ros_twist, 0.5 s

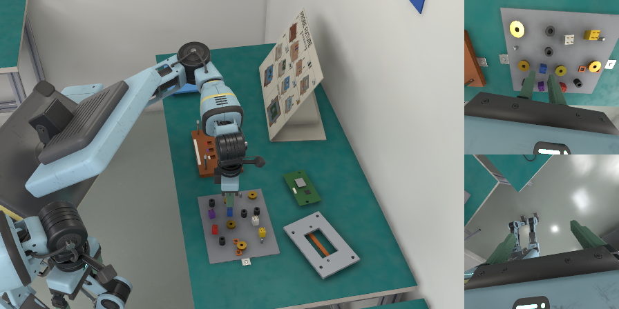R 328 -281 347, 0 0 -100, 0 -100 0, 110. L 457 272 73, 0 0 -100, 29 -96 0, 26. Base. Camera 785 -789 1337, -21 68 -70, 96 29 0

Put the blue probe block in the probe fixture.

right_twist: {linear: {x: 0.000, y: 0.000, z: 0.000}, angular: {x: 0.00, y: 0.00, z: 0.00}}
right_gripper: {position: 0.110}
left_twist: {linear: {x: 0.002, y: -0.006, z: -0.016}, angular: {x: 0.01, y: 0.00, z: -0.02}}
left_gripper: {position: 0.026}
cmd_vel: {linear: {x: 0.000, y: 0.000}, angular: {z: 0.000}}
